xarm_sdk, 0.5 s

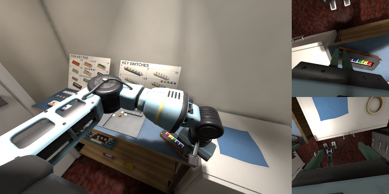R 415 -378 201, 0 0 -100, 0 -100 0, 110. L 424 -82 36, 0 0 -100, 45 89 0, 12. Base. Camera 194 28 471, 76 25 -60, 32 -95 0
right.set_servo_cartesian([414.6, -377.5, 200.5, 180.0, 0.0, 0.0])
right.set_gripper_position(850)
left.set_servo_cartesian([424.4, -82.2, 35.7, -180.0, 0.3, 153.1])
left.set_gripper_position(91)
base.move(0.0, 0.0, 0.0)

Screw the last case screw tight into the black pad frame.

right.set_servo_cartesian([414.6, -377.5, 200.4, 180.0, 0.0, 0.0])
left.set_servo_cartesian([424.8, -82.0, 35.8, -179.8, 0.1, 215.7])
base.move(-0.2, 0.1, 0.0)
